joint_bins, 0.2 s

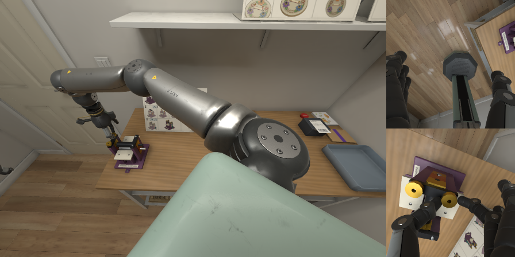R joints 97 9 -113 45 -78 18 157, 699 -162 181, 3 -2 -100, 86 -51 4, 23, tips 0 -23 145, 23 78 145, 0 18 146, -23 79 145. L joints 133 21 -130 84 -73 42 -125, 595 193 372, 0 0 -100, 0 -100 0, 126, tips 0 76 145, 23 -74 147, 0 -74 147, -23 -74 147. Torso joints 818. Base. Head -54 48. Camera 104 -63 703, 39 -54 -75, -81 -59 0

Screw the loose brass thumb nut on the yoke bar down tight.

135 130 110 140 143 143 53 62 128 124 128 128 128 128 128 130 129 128 128 128 128 128 128 128 128 128 128 255 128 128 128 128 128 128 128 128 128 128 128 128 127 128 128 128 128 128
